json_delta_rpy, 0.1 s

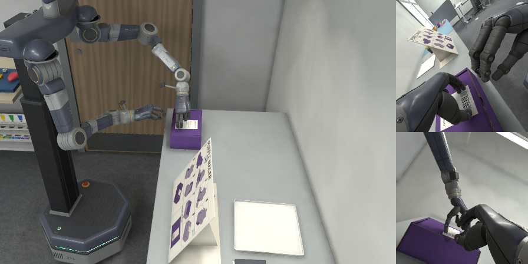R 465 101 930, 74 38 -55, 58 4 81, 16, tips 16 31 124, 24 62 125, 6 62 125, -10 40 66, -22 39 59. L 555 117 895, 0 0 -100, -23 97 0, 46, tips 16 -16 124, 24 -77 126, 7 -76 125, -10 -40 66, -22 -39 60. Base. Camera 888 -1411 2001, -12 79 -60, 98 18 4

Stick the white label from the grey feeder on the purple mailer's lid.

{"right": {"position": {"x": -0.6, "y": -0.7, "z": 7.7}, "grip": 0.29, "thumb": {"thumb_x": -0.4, "thumb_y": -6.5, "thumb_z": 0.0}, "index": {"index_x": 0.0, "index_y": 6.5, "index_z": 0.0}, "middle": {"middle_x": 0.0, "middle_y": 6.5, "middle_z": 0.0}}, "left": {"position": {"x": -1.6, "y": 1.0, "z": 8.8}, "grip": 0.58, "thumb": {"thumb_x": 0.0, "thumb_y": 6.6, "thumb_z": 0.0}, "index": {"index_x": 0.0, "index_y": -6.8, "index_z": -0.5}, "middle": {"middle_x": -0.5, "middle_y": -7.0, "middle_z": 0.0}}}
